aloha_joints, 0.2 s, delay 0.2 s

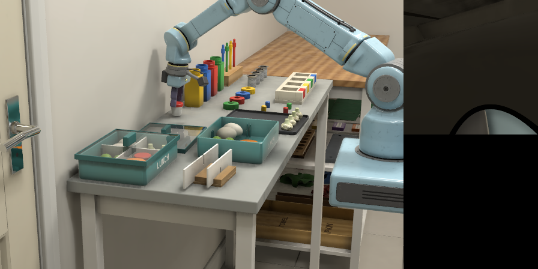R joints 17 55 -1 68 -12 60 -36, 697 -196 48, 11 1 -99, -1 -100 -1, 40. Torso joints 520. Base. Camera 54 1686 516, 27 -92 -28, -96 -28 0
[0.299, 0.960, -0.022, 1.186, -0.204, 1.048, -0.624, 0.56, 0.520, 0.000, 0.000, 0.000]

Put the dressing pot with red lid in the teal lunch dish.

[0.269, 0.841, -0.039, 1.266, -0.216, 1.096, -0.591, 0.51, 0.520, 0.000, 0.000, 0.000]
